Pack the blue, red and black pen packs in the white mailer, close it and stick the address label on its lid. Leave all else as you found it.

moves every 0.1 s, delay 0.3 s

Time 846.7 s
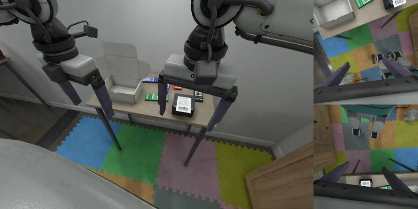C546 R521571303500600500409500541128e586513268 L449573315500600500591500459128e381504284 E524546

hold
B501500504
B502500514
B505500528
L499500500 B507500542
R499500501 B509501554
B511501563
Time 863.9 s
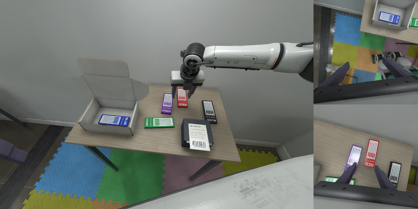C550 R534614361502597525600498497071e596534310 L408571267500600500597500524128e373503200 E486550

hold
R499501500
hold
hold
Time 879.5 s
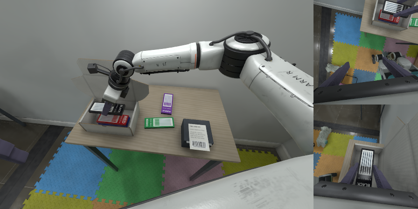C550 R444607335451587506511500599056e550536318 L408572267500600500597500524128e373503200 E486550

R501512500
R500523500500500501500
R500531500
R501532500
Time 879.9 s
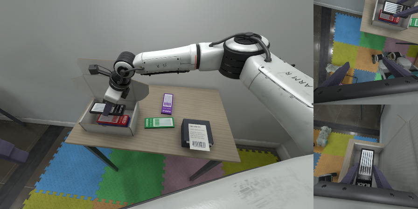C550 R444609335451587505511500599056e550536318 L408572267500600500597500524128e373503200 E486550

R500526500
R500518500
R500511500501500500512
R500505500
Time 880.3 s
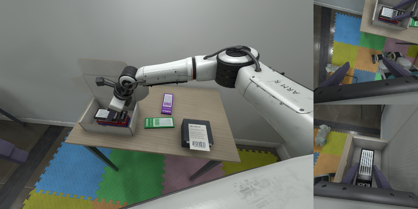C550 R444622335450586505511500599056e549543318 L408572267500600500597500524128e373503200 E486550

hold
R500500500
hold
hold
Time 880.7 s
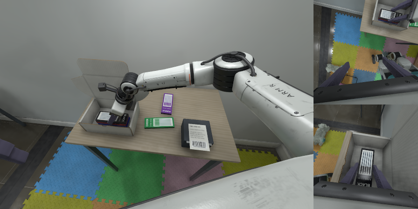C550 R444626335450586506511500599060e549546317 L408572267500600500597500524128e373503200 E486550

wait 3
L499500501500499500500
L497499502501497499500
L495499504502495498500e498505495
L493499505503494497500e497508493
L492498507503492496500e496511492
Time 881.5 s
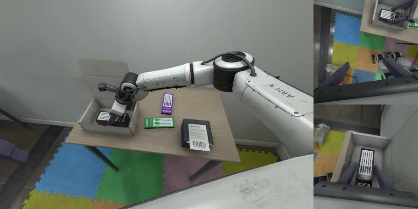C550 R444626335450586506511500599068e549546317 L407572267500600500597500525128e373503200 E486550

L490498508503490495500e496514492
L489499509504489494500e496517492
L488500510504488493500e495520492
L487501512504487492500e495522494
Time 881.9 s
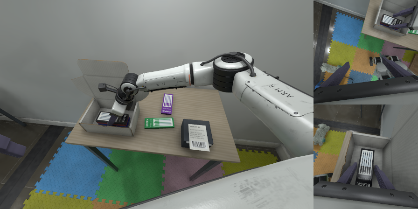C550 R444626335450586506511500599068e549546317 L405572269505600504594494534128e372507197 E486550

L487502513504487492500e495525496
L488503515503487491500e495525499
L490505517503487490500e495527503
L492507518502488490500e494530506
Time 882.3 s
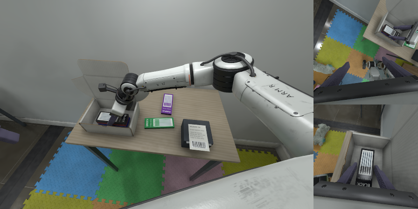C550 R444627335450586506511500599068e549546317 L399572274514598512585481550128e370516194 E486550

L494508521501489490500e495531511
L497509524500490489500e495529517
L501510526499491490500e496527522
L504510529499492491500e497521525
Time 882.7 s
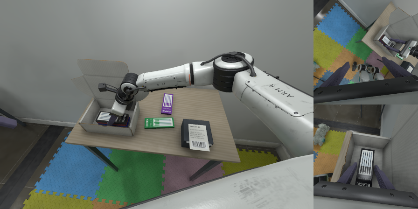C550 R444626335450586506511500599068e549546317 L395574281526594520570467564128e367529195 E486550

L508508531498493492500e499519529
L510507532497495494500e500514534
L512507532496496496500e502509537
L514504533496497498500e503503538
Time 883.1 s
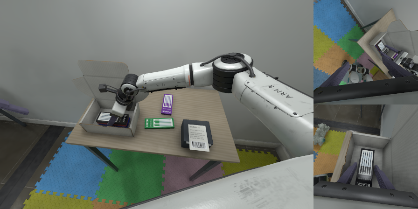C550 R444627335450586506511500599068e548547317 L395578293538589524554458573128e366540205 E486550

L514502533496497500500e505497540
L513498532496497502500e507493540
L512496531496497504500e508486538
L510494529496497507500e509480535
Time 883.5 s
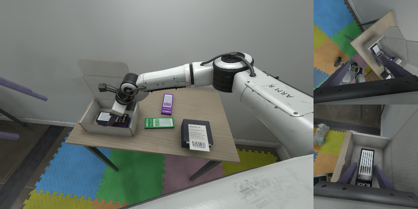C550 R444627335450586506511500599068e549546317 L400581307543588520546459579128e367545222 E486550

L507491528496497509500e511477533
Re500500500 L504488526497497510500e513475531
L500486523498496511500e513474525
L497484521499495512500e514474523
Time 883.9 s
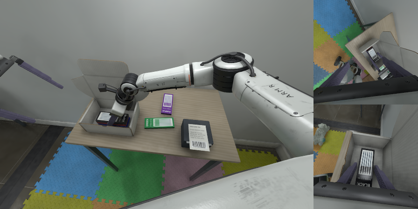C550 R444627335450586506511500599068e549546317 L406579321537592515545468583128e370539239 E486550

L495481519500495512500e514472518
L493480517500494512500e515471516
L491479515501494511500e514473512
L490479513502495510500e512476508
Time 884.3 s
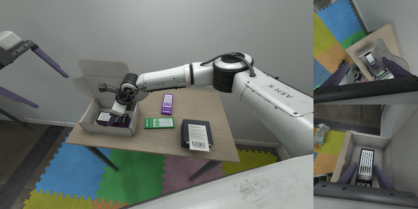C550 R444627335450586506511500599068e549547317 L406573331520597513544479587128e376528251 E486550

L490479511502495510500e512478507
L491481508502495509500e511480506
L492484506502496507500e508485503
L493487505501497506500e507488502
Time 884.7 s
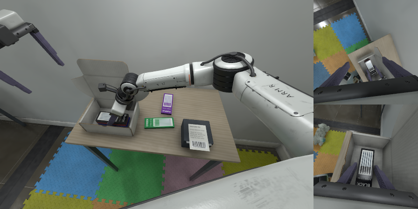C550 R444626335450586506511500599068e549546317 L402564338503599515540485591128e383516257 E486550

L495490503501497504500e506491503
L498494502e503495500
hold
L500500500500500501500
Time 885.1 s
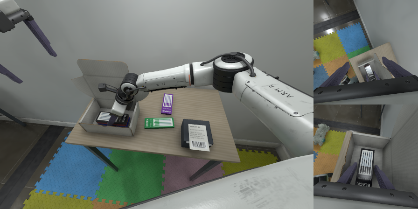C550 R444627335450586506511500599068e549547317 L399557341490598517535488593128e387509259 E486550

hold
hold
R500494500 L503504503500499500460
R500485500500500499466 L507509508500498499460
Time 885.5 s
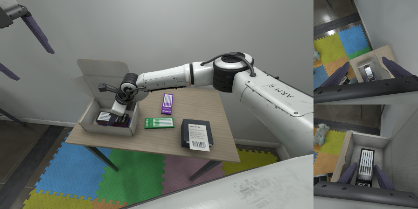C550 R444626335450586506511500599068e549546317 L398555341488598517534488593128e388507259 E486550

R502473502502502496500 L512517515501494499460
R505464502504503492500 L517523520502491500500
R511458502507504488500 L520529524503489501500
R518456503509505484500 L519530526504488501460
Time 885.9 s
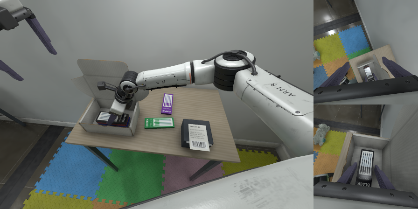C550 R444623335450587506511499599068e549545317 L400557343488598517533488594128e389508261 E486550

R527458503508505482500 L516527522503490500460
R533461502507504481500e490459492 L512522517502494500465
R538463501505503480500e493463491 L507516510502497500500
R540464500502502481500e496469491 L501511505
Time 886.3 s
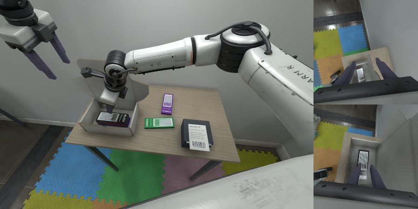C550 R449606336466592518516487598034e545528317 L408569353484597518517485597069e396512269 E486550

R540465503498501482500
R538467509496501483500 L499501500500500500500
R532471517494501485500
R525478523493500488500
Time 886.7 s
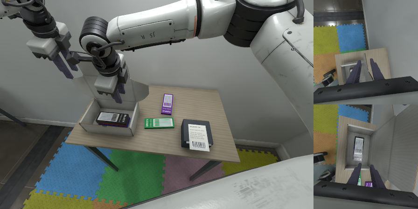C550 R465589337494596526515475596034e543512314 L411577358483597519511483598034e399516273 E486550

R516488526494500491500
R509497525496501494500
R504503515498501497500
R502507506
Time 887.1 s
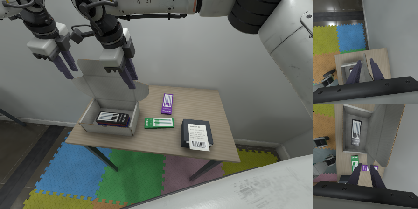C550 R479576343515597519511480597034e541507311 L411577358483597519511483598034e399516273 E486550

R502505501
R501502500
hold
hold
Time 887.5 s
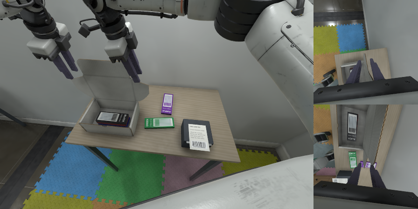C550 R481576350521597514511484598034e536510311 L411577358483597519511483598034e399516273 E486550

R501506501500501500500 L499507501500499500500
R503514501500502501500 L498514502500498500500
R505522502 L497522504
R506524503 L496525505500499500500
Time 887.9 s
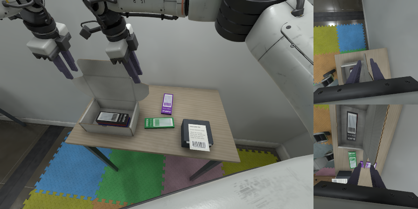C550 R482577350521597514511483598034e537510311 L411577358483597519511482598034e399516273 E486550

R505520503501500500500 L496521504
R503513501501500500466 L498513502500500500466
R501507496 L499506496
R499503491 L499503491
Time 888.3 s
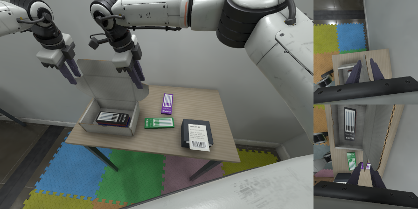C550 R484586351521597514513483598034e539514313 L409586360483597518508483598034e400520275 E486550

R498501489 L498501489
R499500489 L499501489
L500501493
hold
